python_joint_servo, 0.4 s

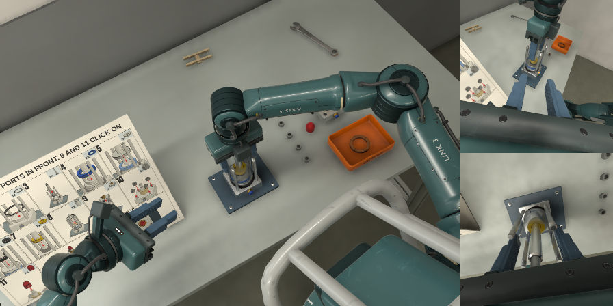R joints 98 13 -94 80 -82 89 67, 491 -10 123, 1 0 -100, 1 -100 0, 56. L joints 89 81 -81 122 -49 44 -43, 418 180 228, 31 -83 -47, -94 -35 -1, 30. Torso joints 336. Base. Camera 43 138 1019, 46 -14 -88, -47 -88 -11
right.servo_j([1.710, 0.228, -1.636, 1.401, -1.436, 1.554, 1.163])
right.gripper.move(0.056)
left.servo_j([1.550, 1.421, -1.421, 2.134, -0.857, 0.771, -0.754])
left.gripper.move(0.030)
torso.move(0.336)
base.move(0.000, 0.000, 0.000)

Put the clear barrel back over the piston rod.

right.servo_j([1.693, 0.227, -1.646, 1.400, -1.448, 1.538, 1.162])
right.gripper.move(0.046)
left.servo_j([1.549, 1.420, -1.421, 2.132, -0.857, 0.772, -0.755])
